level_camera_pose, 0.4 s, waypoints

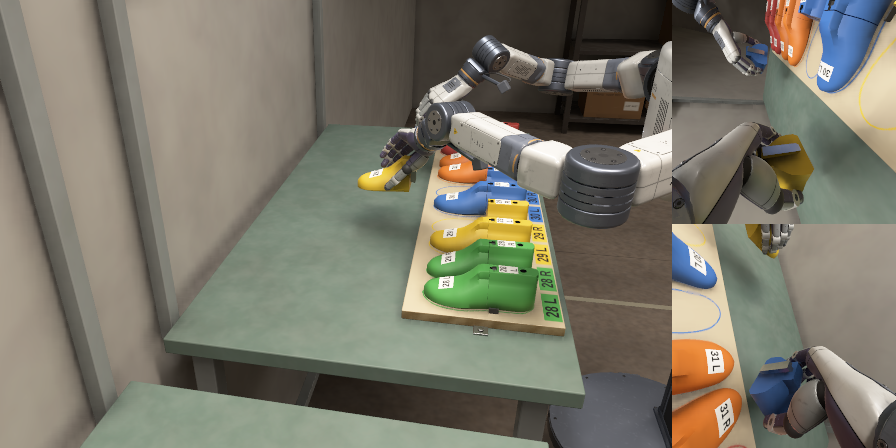R 258 477 1491, -15 93 32, -91 0 -41, 68, tips 16 7 125, 21 90 125, 4 90 126, -12 83 121, -27 85 110. L 109 478 1160, -63 76 12, -20 -1 -98, 65, tips 15 -9 125, 21 -90 125, 4 -87 125, -12 -82 122, -28 -84 109. Base. Camera 585, -1 45 89, 100 2 0
R564619623485593532409500459068t500500500i500500500m500500500r500500500l500500500 L527620540437576512480499402065t500500500i500500500m500500500r500500500l500500500 B500500500

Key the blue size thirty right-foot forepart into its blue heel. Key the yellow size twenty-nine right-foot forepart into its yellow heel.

R571619598471594518446500416053t501543490i499474498m501484498r500498500 L550620536437577513479500402051t502458490i499527497m501516497
